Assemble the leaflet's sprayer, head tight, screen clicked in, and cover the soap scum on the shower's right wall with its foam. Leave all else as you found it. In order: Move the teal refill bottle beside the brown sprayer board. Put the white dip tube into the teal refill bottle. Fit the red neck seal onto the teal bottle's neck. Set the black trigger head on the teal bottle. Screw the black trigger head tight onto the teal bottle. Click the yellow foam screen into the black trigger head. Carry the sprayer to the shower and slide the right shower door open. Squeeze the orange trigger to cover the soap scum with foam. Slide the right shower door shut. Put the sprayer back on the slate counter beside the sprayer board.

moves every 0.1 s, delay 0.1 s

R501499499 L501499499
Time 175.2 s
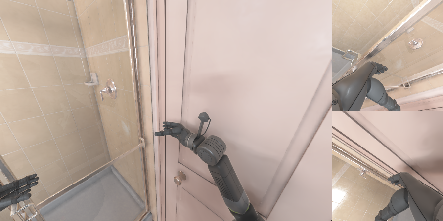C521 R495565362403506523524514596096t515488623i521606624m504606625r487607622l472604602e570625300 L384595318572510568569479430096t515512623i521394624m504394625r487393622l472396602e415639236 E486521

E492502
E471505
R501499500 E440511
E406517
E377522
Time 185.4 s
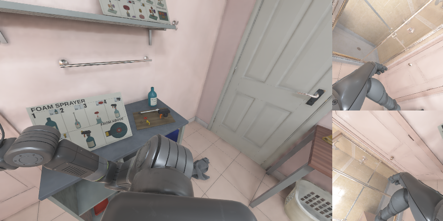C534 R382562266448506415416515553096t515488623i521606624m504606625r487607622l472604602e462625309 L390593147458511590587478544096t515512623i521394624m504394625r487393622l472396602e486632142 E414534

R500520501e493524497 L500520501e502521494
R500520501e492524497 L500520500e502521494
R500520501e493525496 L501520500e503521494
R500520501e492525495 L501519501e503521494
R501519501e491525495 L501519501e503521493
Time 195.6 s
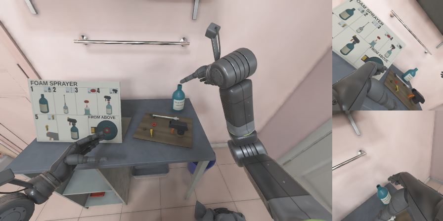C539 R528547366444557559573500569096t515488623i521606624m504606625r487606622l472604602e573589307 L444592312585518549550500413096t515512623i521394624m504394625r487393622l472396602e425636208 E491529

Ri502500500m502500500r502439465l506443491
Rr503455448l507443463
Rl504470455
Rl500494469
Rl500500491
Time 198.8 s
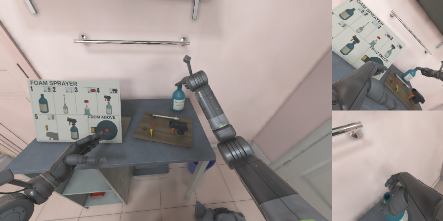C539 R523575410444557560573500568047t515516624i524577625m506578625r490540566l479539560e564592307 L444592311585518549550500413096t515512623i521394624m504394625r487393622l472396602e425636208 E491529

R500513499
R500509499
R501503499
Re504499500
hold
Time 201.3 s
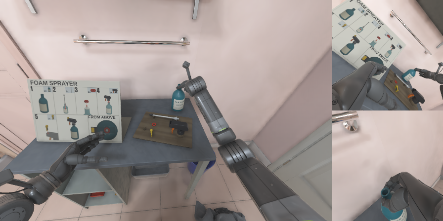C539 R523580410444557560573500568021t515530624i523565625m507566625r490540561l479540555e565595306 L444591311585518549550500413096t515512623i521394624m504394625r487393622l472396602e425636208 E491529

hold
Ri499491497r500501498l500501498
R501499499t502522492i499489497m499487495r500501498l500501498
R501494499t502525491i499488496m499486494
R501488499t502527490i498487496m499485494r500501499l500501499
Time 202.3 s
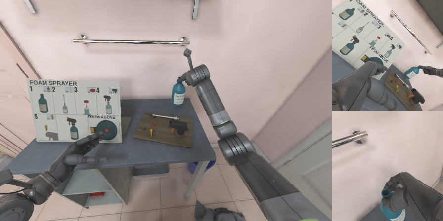C539 R521566408443557559572500569020t513530624i523564625m506566626r490542556l478542551e564588308 L444591311585518549550500413096t515512623i521394624m504394625r487393622l472396602e425636208 E491529

R471487464500492500500e498505498
R467495459500491500500e498511495
R467497458500491500500e496513495
R466498457500490500500e493513495
R468499456500490500500e493512495
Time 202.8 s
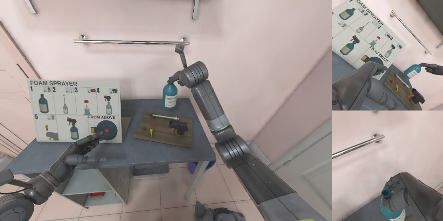C539 R506561389436558550562500579020t514530624i523564625m506566625r490543555l478542551e562591308 L444591311585518549550500413096t515512623i521394624m504394625r487393622l472396602e425636208 E491529

R469498455500490501500e495509495
R470498455500490501500e502503498
R471498455500490500500e502501499
R472499454500490500500e498501499
R472499454500490500500t506527490e501498501
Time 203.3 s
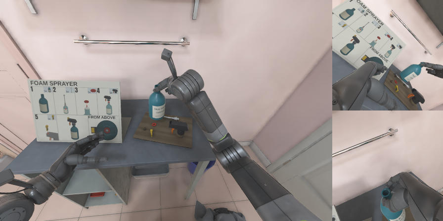C539 R490562366428557539547500588020t514530624i523564625m506566625r490543555l478542551e561595306 L444592312585518549550500413096t515512623i521394624m504394625r487393622l472396602e425636208 E491529

R473499454500490500500e499497502
R475498453500490500500e499494503
R475499452499489500500e497493504
R475499453499490500500e498490505
R476503456500490500500e497491505
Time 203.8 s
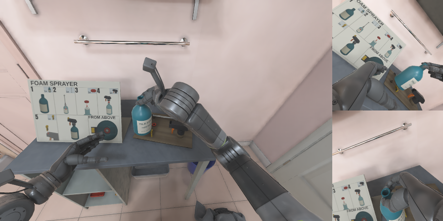C539 R475563341422557525531500595020t516530624i523564625m506565625r490543555l478542551e560593307 L444592312585518549550500413096t515512623i521394624m504394625r487393622l472396602e425636208 E491529

R483512467500493500500e499502500
R490522479500495500500e502514494
R496520491e505515492
R500514496t502527489m500487494e506511494
R502506499
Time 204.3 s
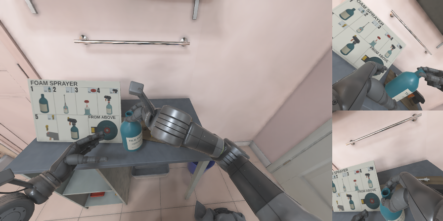C539 R468571329420557518522500598020t516530624i523564625m506565625r490543555l478542551e560595306 L444592312585518549550500413096t515512623i521394624m504394625r487393622l472396602e425636208 E491529

R502501499
hold
hold
hold
hold
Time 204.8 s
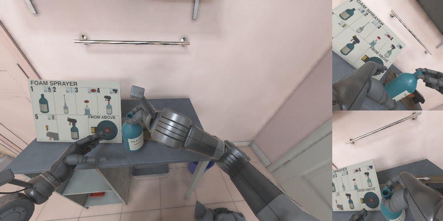C539 R468572329420557518522500598020t514530624i523564625m506566625r490543555l478542551e561597305 L444592312585518549550500413096t515512623i521394624m504394625r487393622l472396602e425636208 E491529

R502497499
R502497500
hold
Rt505526491m499485494
hold
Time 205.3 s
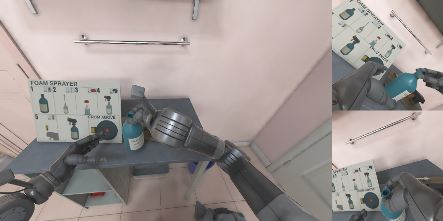C539 R469572329420557518522500598020t514530624i523564625m506566625r490543555l478542551e561597305 L444592312585518549550500413096t515512623i521394624m504394625r487393622l472396602e425636208 E491529

hold
R501502498499500498500
R500507498498500496500
R499512499498500496500
R500514499
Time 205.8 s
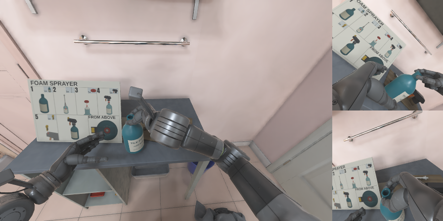C539 R468575329422560517522501598020t515530624i523564625m505565625r490543555l478542551e560596305 L444592312585518549550500413096t515512623i521394624m504394625r487393622l472396602e425636208 E491529

R501513499
R502510499500500500500
R502505499
hold
Rt502527490
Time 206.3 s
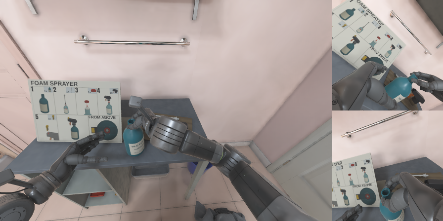C539 R468580329423561517522501598020t516530624i523564625m505565625r490543555l478542551e562600304 L444592312585518549550500413096t515512623i521394624m504394625r487393622l472396602e425636209 E491529

hold
R501503499t501520493i499491497m500490496
Rt500507498i500497499m500496499
Rt500499500i500501500m500501500
R501502500t500499500
Rt500499500i499502500m500502500
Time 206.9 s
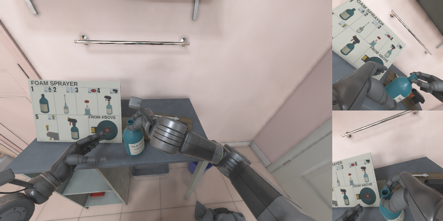C539 R468580329423561517522501598023t517527625i524565625m505566626r490543555l478542551e562600304 L444592312585518549550500413096t515512623i521394624m504394625r487393622l472396602e425636209 E491529

Rt499499500i500502500m500503500
Rt498495500i500506500m500506500r500499501l500499501
Rt498489499i500511500m500510500r500499502l500500503
Rt497486499i500511500m501510500r500498506l500499504
Rt498490499m501506500r500499504l501498506
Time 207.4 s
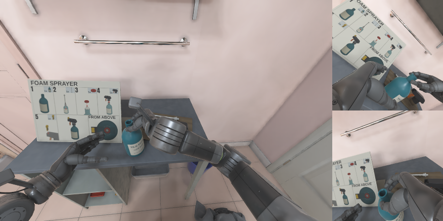C539 R468581329423562516522501598042t516518624i523574625m505575626r490542557l478542553e562600303 L444592312585518549550500413096t515512623i521394624m504394625r487393622l472396602e425636209 E491529

Rt499497500r500499506
Rt500502500r500499505l500500502
Rr500499503l500500502
Rr500500502
R501498499r500500501l501499502 L501499500
R501495499l501499501 L504501503
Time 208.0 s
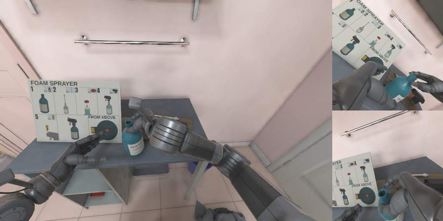C539 R468581329423562516522501598050t515514624i524579625m506579626r490540565l478540559e562600303 L444592312585518549550500413096t515512623i521394624m504394625r487393622l472396602e425636208 E491529

R501490499 L508504507
R500483500e495487508 L514508513e506502507
R500476500e494482510 L520511519e501501508
R501472500e496475513 L525511522e501501511
R501473499e499472513 L528508521e501501514
